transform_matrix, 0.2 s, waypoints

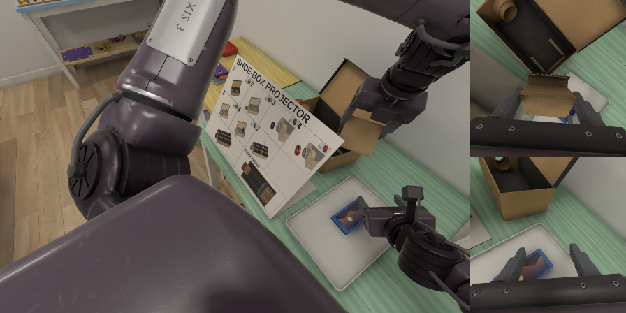R 518 12 863, 67 43 -60, 70 -63 33, 70. L 552 156 993, 16 12 -98, 46 -89 -3, 79. Base. Head 54 54. Camera 98 59 1346, 34 48 -81, 81 -59 0
right matrix: 0.243 0.702 0.669 0.518 0.642 -0.633 0.432 0.012 0.727 0.325 -0.605 0.863; gripper: 0.070
left matrix: 0.875 0.458 0.157 0.552 0.444 -0.889 0.117 0.156 0.193 -0.033 -0.981 0.993; gripper: 0.079
base: 0.000 0.000 0.000
head: 0.944 0.942

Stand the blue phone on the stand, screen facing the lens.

right matrix: 0.431 0.516 0.740 0.510 0.476 -0.827 0.300 0.015 0.766 0.223 -0.602 0.857
left matrix: 0.677 0.723 0.139 0.584 0.695 -0.690 0.203 0.181 0.243 -0.041 -0.969 0.979; gripper: 0.074
head: 0.942 0.941
